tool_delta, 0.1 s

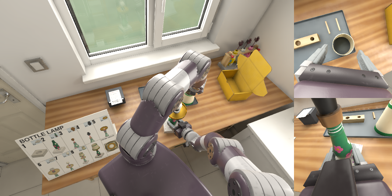R 163 834 385, -44 47 77, 87 1 49, 53. L 288 758 569, 12 89 44, 97 -1 -24, 94. Base. Head 50 56. Camera 905, 0 83 56, 100 0 0

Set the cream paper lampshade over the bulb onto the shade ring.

R500500500500500500489 L501500518 B500500500
